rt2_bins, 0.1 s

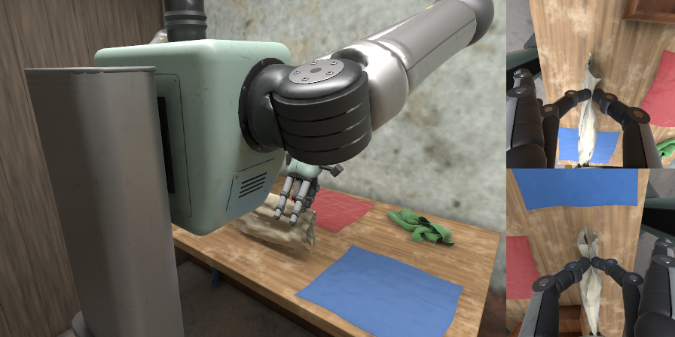R 349 -44 166, -1 0 -100, -100 0 1, 0, tips 0 -10 143, 23 89 140, 0 8 144, -23 87 141. L 350 179 166, 0 0 -100, 100 1 0, 0, tips 0 11 143, 23 -85 143, 0 -6 143, -23 -78 145. Base. Camera -287 -435 520, 71 63 -32, 66 -75 -2

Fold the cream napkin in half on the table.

0 128 128 128 128 128 128 255 128 128 128 128 128 128 128 128 128 128 128 128 128 128 128 128 128 128 255 128 128 128 128 128 128 128 128 128 128 128 128 128 128 128
